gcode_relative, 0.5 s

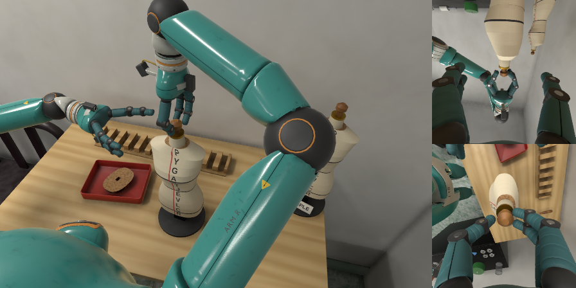R 403 -91 399, 0 0 -100, 100 -9 0, 29, tips 0 -23 146, 12 22 147, -12 23 147. L 409 29 337, -5 -100 0, 100 -5 1, 126, tips 0 75 146, 12 -74 147, -12 -74 146. Base. Camera -56 -313 834, 69 19 -70, 31 -95 5

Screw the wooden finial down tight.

T1 G91 G1 X1.4 Y-1.5 Z0.4 A-0.3 B-0.4 C60.2 S29.7
T2 G91 G1 X0.0 Y0.0 Z0.0 A0.0 B0.0 C0.0 S125.8
